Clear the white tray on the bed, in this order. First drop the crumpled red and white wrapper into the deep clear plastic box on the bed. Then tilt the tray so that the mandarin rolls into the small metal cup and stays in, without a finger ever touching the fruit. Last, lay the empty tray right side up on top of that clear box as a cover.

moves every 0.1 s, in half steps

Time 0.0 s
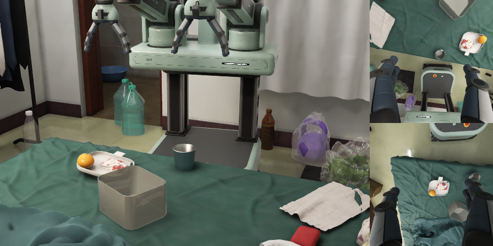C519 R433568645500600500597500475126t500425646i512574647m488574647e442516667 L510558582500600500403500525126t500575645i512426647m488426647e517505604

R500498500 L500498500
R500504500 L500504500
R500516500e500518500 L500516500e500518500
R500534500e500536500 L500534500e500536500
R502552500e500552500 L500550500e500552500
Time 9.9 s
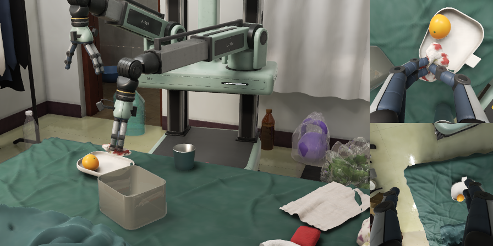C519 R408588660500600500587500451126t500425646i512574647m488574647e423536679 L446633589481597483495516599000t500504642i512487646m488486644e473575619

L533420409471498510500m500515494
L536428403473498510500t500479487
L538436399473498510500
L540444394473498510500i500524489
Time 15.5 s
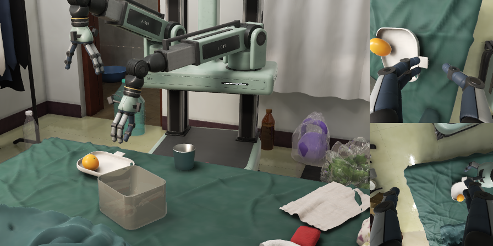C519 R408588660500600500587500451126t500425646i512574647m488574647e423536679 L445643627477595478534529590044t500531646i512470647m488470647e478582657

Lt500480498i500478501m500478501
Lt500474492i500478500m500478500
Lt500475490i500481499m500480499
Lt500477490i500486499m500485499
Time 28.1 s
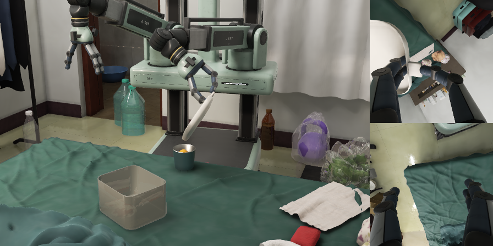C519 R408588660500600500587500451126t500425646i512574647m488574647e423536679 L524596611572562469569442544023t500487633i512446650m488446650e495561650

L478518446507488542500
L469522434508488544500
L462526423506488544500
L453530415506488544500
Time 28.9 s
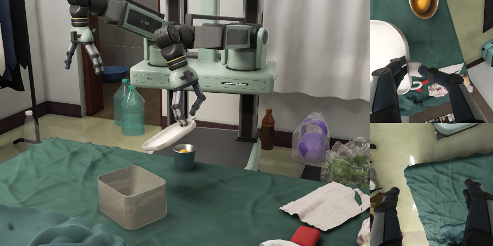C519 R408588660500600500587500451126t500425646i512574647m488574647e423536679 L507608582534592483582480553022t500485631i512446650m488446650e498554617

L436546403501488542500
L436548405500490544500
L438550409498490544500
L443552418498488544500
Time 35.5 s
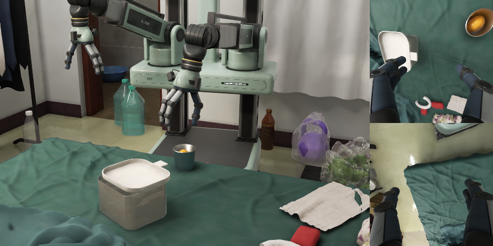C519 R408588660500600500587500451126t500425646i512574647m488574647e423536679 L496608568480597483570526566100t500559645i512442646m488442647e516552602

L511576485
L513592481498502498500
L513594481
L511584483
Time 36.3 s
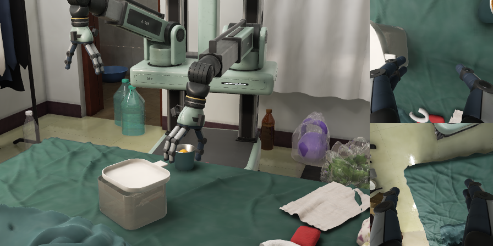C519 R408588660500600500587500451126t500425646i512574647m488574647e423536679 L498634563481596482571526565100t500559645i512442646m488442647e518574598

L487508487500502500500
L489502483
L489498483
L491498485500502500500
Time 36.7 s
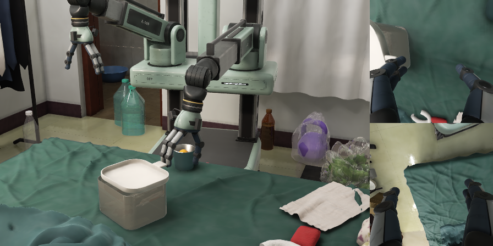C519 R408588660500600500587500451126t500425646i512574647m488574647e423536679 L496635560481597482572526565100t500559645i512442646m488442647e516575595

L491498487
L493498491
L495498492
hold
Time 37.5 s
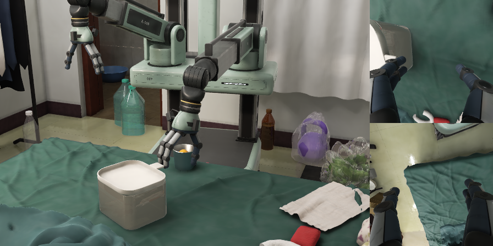C519 R408588660500600500587500451126t500425646i512574647m488574647e423536679 L495635559481597482572526564100t500559645i512442646m488442647e515575593

L528476526
L541454537
L547426540
L543404537
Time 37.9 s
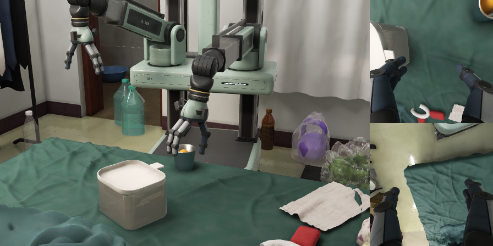C519 R408588660500600500587500451126t500425646i512574647m488574647e423536679 L502626565480596482572526564100t500559645i512442646m488442647e520569598

L532392529
L524392520
L513412511
L506438505
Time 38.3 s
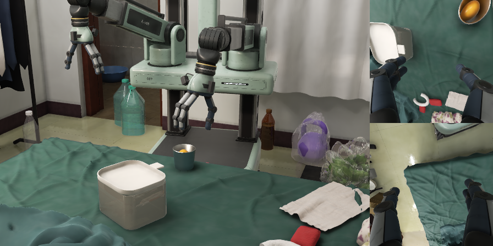C519 R408588660500600500587500451126t500425646i512574647m488574647e423536679 L506609568480596482572526564100t500559645i512442646m488442647e524554603

L502468502
hold
L500496500
L500498500
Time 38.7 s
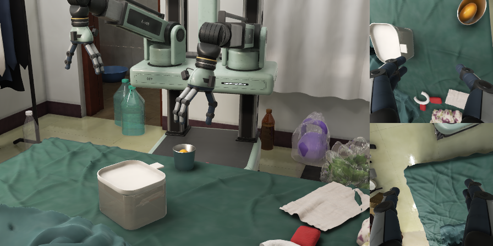C519 R408588660500600500587500451126t500425646i512574647m488574647e423536679 L506606568481596482572526564100t500559645i512442646m488442647e525551603

hold
hold
hold
hold
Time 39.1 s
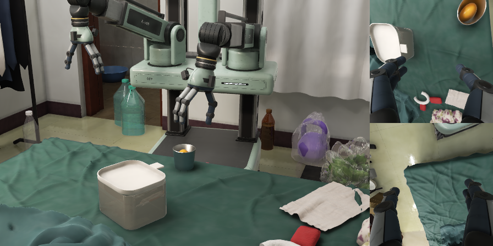C519 R408588660500600500587500451126t500425646i512574647m488574647e423536679 L506606568481597482572526564100t500559645i512442646m488442647e525551603

hold
hold
hold
hold
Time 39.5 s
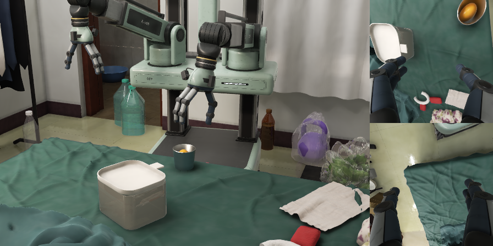C519 R408588660500600500587500451126t500425646i512574647m488574647e423536679 L506606568481597482572526564100t500559645i512442646m488442647e525551603

done
